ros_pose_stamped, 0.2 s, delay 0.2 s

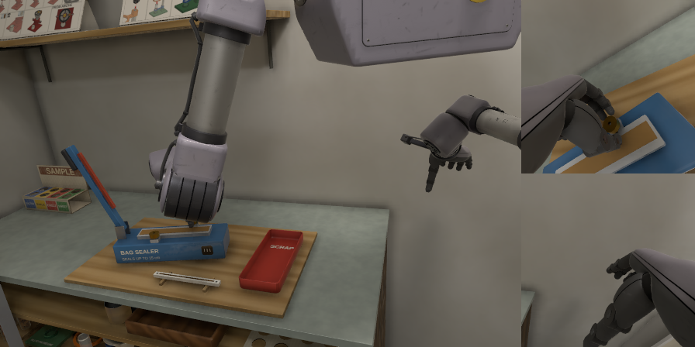R 304 -284 172, 33 -8 -94, 55 -79 26, 96, tips 15 -12 123, 26 105 124, 5 106 125, -16 106 122, -40 102 103. L 438 371 99, 0 2 -100, -97 22 1, 32, tips 15 -23 124, 23 -70 125, 5 -71 125, -11 -41 66, -27 -38 59. Base. Camera -562 318 570, 93 -14 -34, -18 -98 -9
right_pose: {position: {x: 0.3040, y: -0.2845, z: 0.1720}, orientation: {x: 0.936, y: 0.308, z: 0.147, w: 0.089}}
right_gripper: {position: 0.0960}
right_thumb: {thumb_x: 0.0150, thumb_y: -0.0121, thumb_z: 0.1231}
right_index: {index_x: 0.0259, index_y: 0.1054, index_z: 0.1244}
right_middle: {middle_x: 0.0050, middle_y: 0.1063, middle_z: 0.1253}
right_ring: {ring_x: -0.0161, ring_y: 0.1062, ring_z: 0.1217}
right_little: {little_x: -0.0397, little_y: 0.1020, little_z: 0.1032}
left_pose: {position: {x: 0.4382, y: 0.3709, z: 0.0991}, orientation: {x: -0.623, y: 0.782, z: 0.008, w: 0.004}}
left_gripper: {position: 0.0320}
left_thumb: {thumb_x: 0.0154, thumb_y: -0.0234, thumb_z: 0.1241}
left_index: {index_x: 0.0226, index_y: -0.0702, index_z: 0.1254}
left_middle: {middle_x: 0.0050, middle_y: -0.0705, middle_z: 0.1255}
left_ring: {ring_x: -0.0113, ring_y: -0.0405, ring_z: 0.0656}
left_little: {little_x: -0.0271, little_y: -0.0380, little_z: 0.0592}
base: {forward: 0.0000, left: 0.0000, turn_left: 0.000}

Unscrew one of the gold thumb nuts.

right_pose: {position: {x: 0.3043, y: -0.2847, z: 0.1721}, orientation: {x: 0.936, y: 0.308, z: 0.147, w: 0.090}}
left_pose: {position: {x: 0.4387, y: 0.3722, z: 0.0994}, orientation: {x: -0.230, y: 0.973, z: 0.002, w: -0.002}}
left_thumb: {thumb_x: 0.0153, thumb_y: -0.0231, thumb_z: 0.1249}
left_middle: {middle_x: 0.0050, middle_y: -0.0709, middle_z: 0.1254}
left_ring: {ring_x: -0.0114, ring_y: -0.0405, ring_z: 0.0658}
left_little: {little_x: -0.0272, little_y: -0.0379, little_z: 0.0593}
base: {forward: 0.0000, left: 0.0002, turn_left: 0.000}
